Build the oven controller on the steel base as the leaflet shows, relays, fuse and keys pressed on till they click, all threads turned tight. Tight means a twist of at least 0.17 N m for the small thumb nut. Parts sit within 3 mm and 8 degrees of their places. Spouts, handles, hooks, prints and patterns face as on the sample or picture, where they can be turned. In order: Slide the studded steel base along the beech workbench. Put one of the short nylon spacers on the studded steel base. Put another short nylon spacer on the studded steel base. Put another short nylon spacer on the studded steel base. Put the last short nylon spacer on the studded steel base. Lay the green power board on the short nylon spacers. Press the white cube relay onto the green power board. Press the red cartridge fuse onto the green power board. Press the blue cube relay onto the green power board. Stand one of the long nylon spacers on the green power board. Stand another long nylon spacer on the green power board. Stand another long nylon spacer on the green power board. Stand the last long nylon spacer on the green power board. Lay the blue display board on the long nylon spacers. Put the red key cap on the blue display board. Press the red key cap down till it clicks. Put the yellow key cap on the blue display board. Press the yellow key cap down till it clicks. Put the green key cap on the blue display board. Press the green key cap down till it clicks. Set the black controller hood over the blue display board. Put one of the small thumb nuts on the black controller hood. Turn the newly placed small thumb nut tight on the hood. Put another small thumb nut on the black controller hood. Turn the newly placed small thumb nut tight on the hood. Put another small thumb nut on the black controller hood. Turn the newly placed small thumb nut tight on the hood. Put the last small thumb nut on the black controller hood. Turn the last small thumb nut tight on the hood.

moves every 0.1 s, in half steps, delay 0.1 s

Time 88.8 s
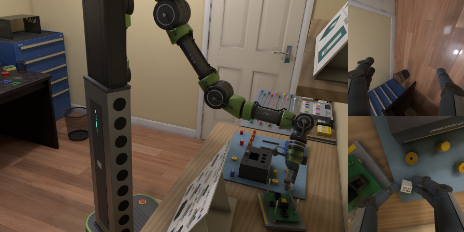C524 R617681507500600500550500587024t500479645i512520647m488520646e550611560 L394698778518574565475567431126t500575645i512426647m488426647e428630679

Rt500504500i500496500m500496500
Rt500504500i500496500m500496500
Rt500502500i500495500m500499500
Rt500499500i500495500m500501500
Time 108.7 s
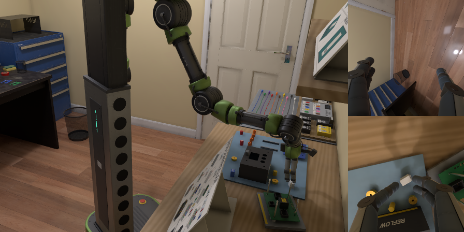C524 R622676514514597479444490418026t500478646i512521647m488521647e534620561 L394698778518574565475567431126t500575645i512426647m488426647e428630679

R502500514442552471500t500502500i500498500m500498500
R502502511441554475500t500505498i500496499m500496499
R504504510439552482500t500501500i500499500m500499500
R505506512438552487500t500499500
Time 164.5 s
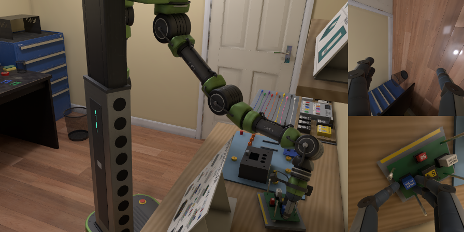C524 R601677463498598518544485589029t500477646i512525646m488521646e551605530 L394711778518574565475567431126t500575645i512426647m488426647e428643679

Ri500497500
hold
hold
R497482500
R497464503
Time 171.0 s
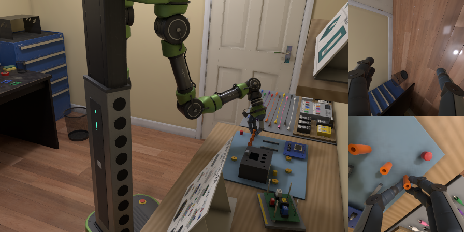C524 R610681618505600507459496591002t500490646i512514647m488505645e523640596 L394711778518574565475567430126t500575645i512426647m488426647e428643679

hold
Rt500505498i500492497
hold
R499496498
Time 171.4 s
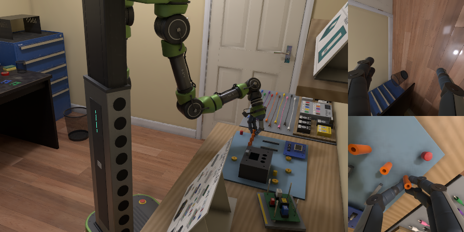C524 R610681618505600507459496591001t500491645i512514647m488504645e523640596 L394711778518574565475567430126t500575645i512426647m488426647e428643679

R499484498
R499468496
R500446484
R499432466
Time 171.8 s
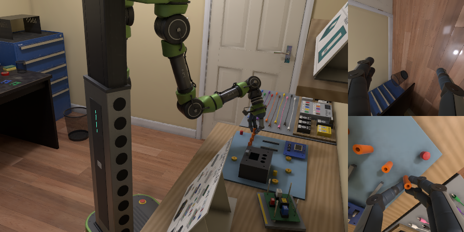C524 R610677618505600507459496591001t500491645i512513647m488504645e523640596 L394711778518574565475567430126t500575645i512426647m488426647e428643679

R500440431
R501456398
R501474374501500502500
R503480367501500502500
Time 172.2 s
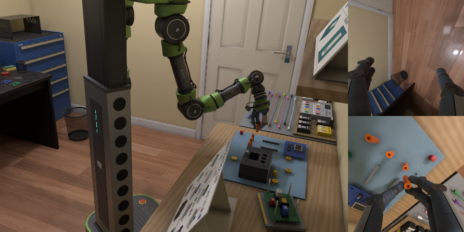C524 R611668603505600508459495591001t500491645i512513647m488504645e523640592 L394711778518574565475567430126t500575645i512426647m488426647e428643679

R502482365
R500484364500500503500
R500482364
R500482364
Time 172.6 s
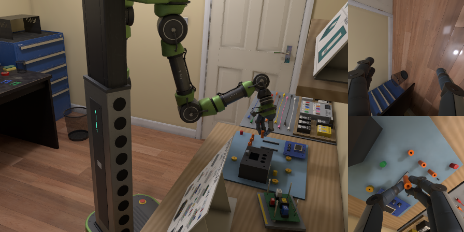C524 R611665580504600509459494591001t500491645i512513647m488504645e522641586 L394711778518574565475567430126t500575645i512426647m488426647e428643679

R502482365500500500500
R502482365
R502484365501500502500
R503482364
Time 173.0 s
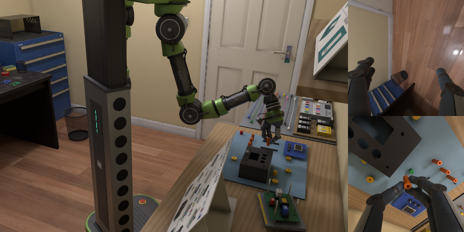C524 R612662557503600509459493591001t500491645i512513647m488504645e525640581 L394711778518574565475567431126t500575645i512426647m488426647e428643679

R502482363
R500482364
R499482365500502500500
R500482364501500502500
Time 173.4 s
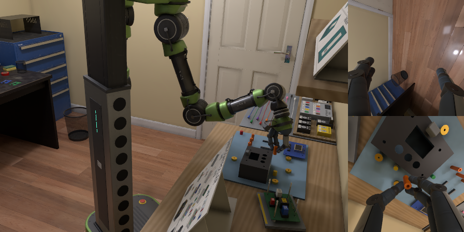C524 R612659533502599510459492591001t500491645i512513647m488504645e530637573 L394711778518574565475567431126t500575645i512426647m488426647e428643679

R500482364
R500482364
R502482365498500501500
R500482367
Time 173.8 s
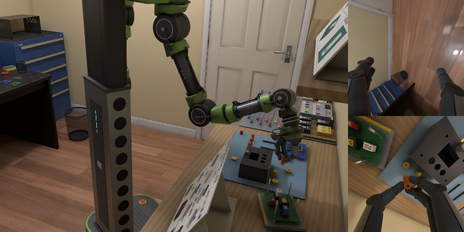C524 R613657510501599511459490591001t500491645i512513647m488504645e537632561 L394711778518574565475567431126t500575645i512426647m488426647e428643679

R501486374
R499492387500502500500
R499504421
R499514456
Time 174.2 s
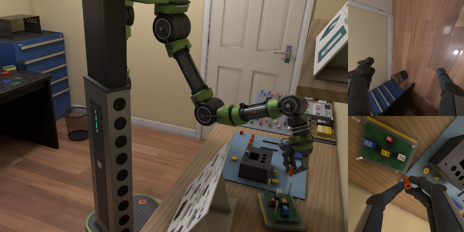C524 R613655489500599512460490591001t500491645i512513647m488504645e542626550 L394711778518574565475567431126t500575645i512426647m488426647e428643679

R498516486t500504499
hold
hold
hold
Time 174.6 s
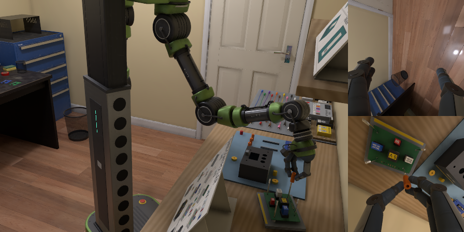C524 R613658488501599511460490591002t500490646i512513647m488504645e542625550 L394711778518574565475567431126t500575645i512426647m488426647e428643679

hold
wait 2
R497496503
hold
hold
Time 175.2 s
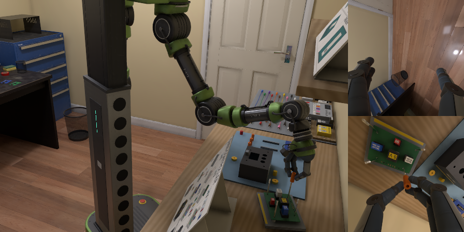C524 R613658488501599511460490591002t500490646i512513647m488504645e542626550 L394711778518574565475567431126t500575645i512426647m488426647e428643679

hold
R497504500
R494510500497500500500
R494516500
R494522500
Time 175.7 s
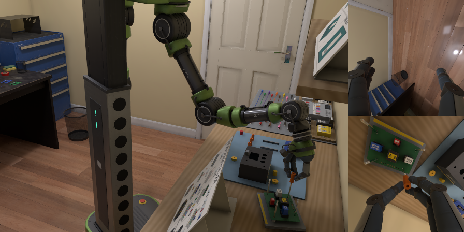C524 R613659488501599510460491591002t500490646i512513647m488504645e541626551 L394711778518574565475567431126t500575645i512426647m488426647e428643679

R497536500499500498500
R497554500
R497568500
R497572500
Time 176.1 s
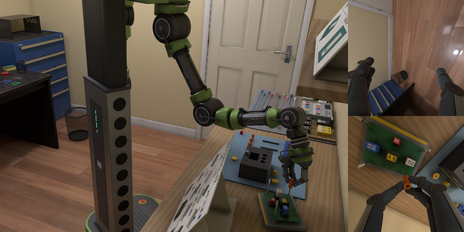C524 R612667488501600510460492591002t500490646i512513647m488504645e539628552 L394711778518574565475567431126t500575645i512426647m488426647e428643679

R497558500
R498540501t500503499i500493498
R498520501t500501499i500498499
Rt500499500i500501500m500501500
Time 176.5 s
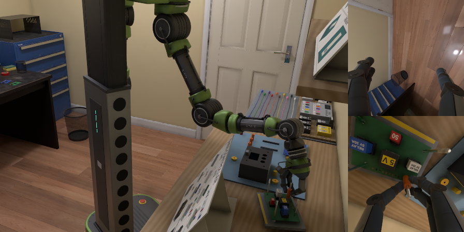C524 R612676488501600510460492591002t500490646i512513647m488504645e538629553 L394711778518574565475567431126t500575645i512426647m488426647e428643679

Rt500498500i500502500m500503500
Rt500497500i500503500m500504500
Rt500496500i500504500m500505500
Rt500494500i500504500m500508501
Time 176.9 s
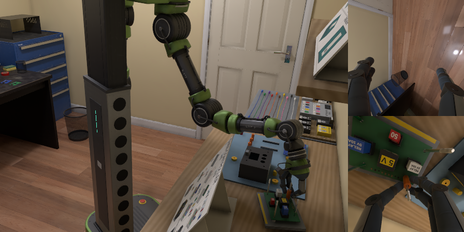C524 R613676488501600510460492591009t500487646i512517647m488508645e538629553 L394711778518574565475567431126t500575645i512426647m488426647e428643679

Ri500501499m500507501
Ri500498499m500506501
Rm500503501
Rt500500499m500502501
hold
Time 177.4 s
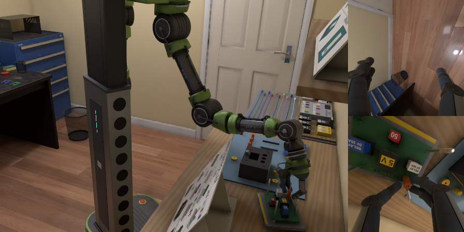C524 R613676488501600510460492591017t500482645i512516646m488516647e538629553 L394711778518574565475567431126t500575645i512426647m488426647e428643679

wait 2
R497482500
R497464500
R498432501
R497412505t500499500i500502500m500502500
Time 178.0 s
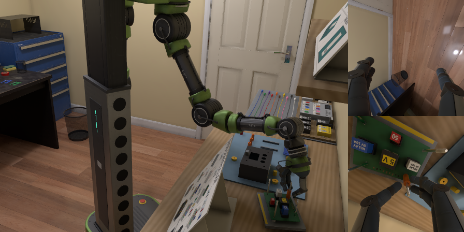C524 R612671488501600509460492591017t500482645i512516646m488516647e539628553 L394711778518574565475567431126t500575645i512426647m488426647e428643679

R499404517
R496414532
R495436555
R494458578
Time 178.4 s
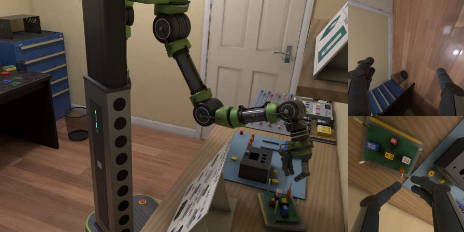C524 R612656492502600509460492591019t500481645i512518646m488518647e540628553 L394711778518574565475567431126t500575645i512426647m488426647e428643679

R492484603
R491504620500500500500
R489518630499500498500
R489522632
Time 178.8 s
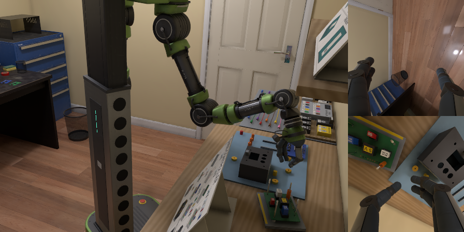C524 R611656512502600509460493591020t500481645i512518646m488518647e535634563 L394711778518574565475567431126t500575645i512426647m488426647e428643679

R490524634
R490524634502500499500
R490524634
R490524634
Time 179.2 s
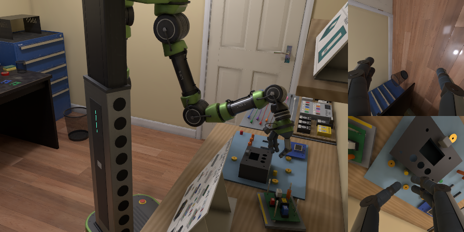C524 R610660535503600508460494591020t500481645i512518646m488518647e527639574 L394711778518574565475567430126t500575645i512426647m488426647e428643679

R489524632502500499500
R491524633
R490524634500500497500
R490524634
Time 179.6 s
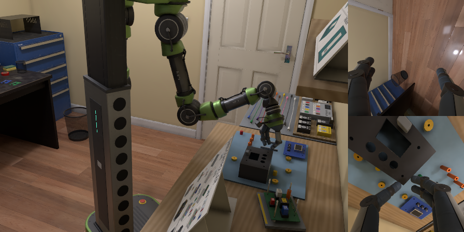C524 R608664559504600508460494591020t500481645i512518646m488518647e521641582 L394711778518574565475567430126t500575645i512426647m488426647e428643679

R489524632
R490524631
R491524633500498500500
R491526633
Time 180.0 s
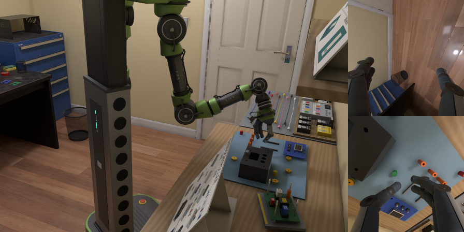C524 R607669582504600507459495591020t500481645i512518646m488518647e517642587 L394711778518574565475567430126t500575645i512426647m488426647e428643679

R490524628
R491522620502500499500
R492516594
R494512566
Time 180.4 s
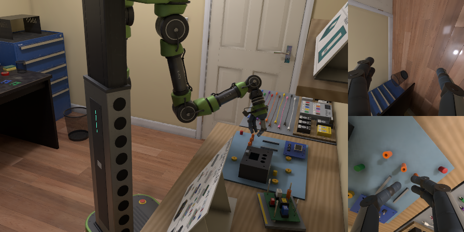C524 R606673603505600507459496591020t500481645i512518646m488518647e517642591 L394711778518574565475567430126t500575645i512426647m488426647e428643679

R496506535502500499500
hold
hold
hold
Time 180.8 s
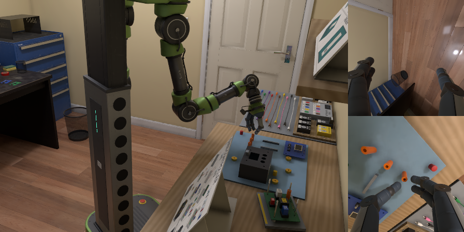C524 R605674608506600507459496591020t500481645i512518646m488518647e517642592 L394711778518574565475567430126t500575645i512426647m488426647e428643679

hold
hold
R500500497
hold
R499500496
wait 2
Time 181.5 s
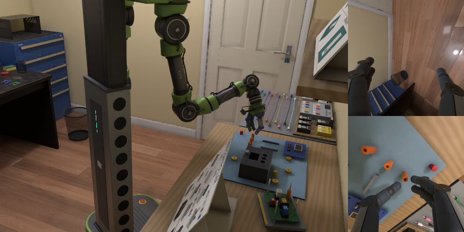C524 R605674607505600507459496591020t500481645i512518646m488518647e517642592 L394711778518574565475567430126t500575645i512426647m488426647e428643679

hold
R502516499
R502532499497502500500
R502542499
R502536499
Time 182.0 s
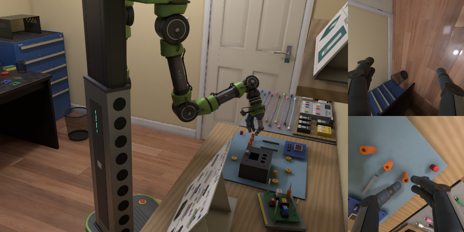C524 R606677607505600507459496591020t500481645i512518646m488518647e517642591 L394711778518574565475567430126t500575645i512426647m488426647e428643679

R500522497
hold
hold
Rt500503500i500496500m500496500
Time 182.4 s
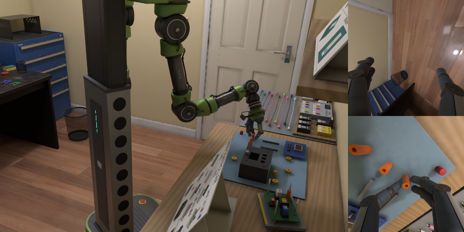C524 R606681607506600506460497591020t500481645i512518646m488518647e516642591 L394711778518574565475567430126t500575645i512426647m488426647e428643679

Rt500504500i500495500m500495500
Rt500504500m500495500
Rt500504500i500495500m500495500
Rt500504500i500495500m500495500
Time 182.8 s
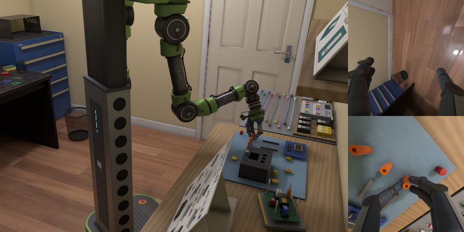C524 R606681607506600506460497591010t500486645i512513647m488513647e516642591 L394711778518574565475567430126t500575645i512426647m488426647e428643679

Rt500504500i500495500m500495500
R499500498t500499500i500500499m500494500
Ri500501500m500494500
Rt500503499i500496499m500498499
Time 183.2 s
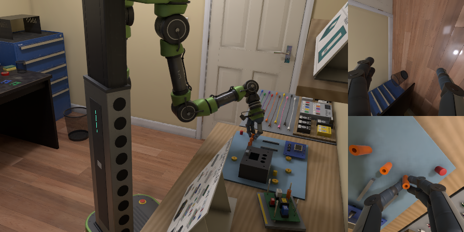C524 R606681607506600506460497591006t500486645i512513647m488506647e516642591 L394711778518574565475567430126t500575645i512426647m488426647e428643679

Rt500507498i500493498m500498498
hold
hold
R499482498
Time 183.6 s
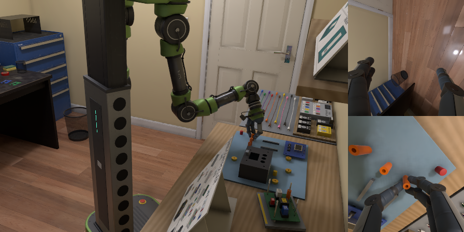C524 R606681607506600506460497591002t500489645i512512647m488504645e516642591 L394711778518574565475567430126t500575645i512426647m488426647e428643679

R500464497
R501436492i500493498
R500420479
R501418456501500502500
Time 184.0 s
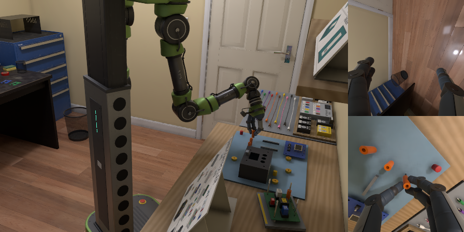C524 R606672606506600506460497591002t500489645i512512647m488504645e518641592 L394711778518574565475567430126t500575645i512426647m488426647e428643679

R502430432
R502452402
R504470380
R503482364501500502500
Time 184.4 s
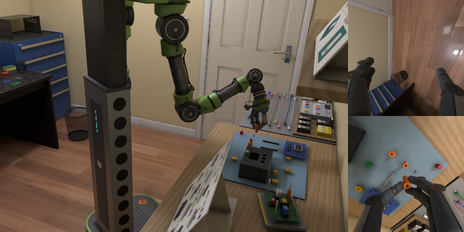C524 R606662592505600507460496591002t500489645i512512647m488504645e519641589 L394711778518574565475567430126t500575645i512426647m488426647e428643679

R502486360
R504488359
R505490360500500500500
R505490360
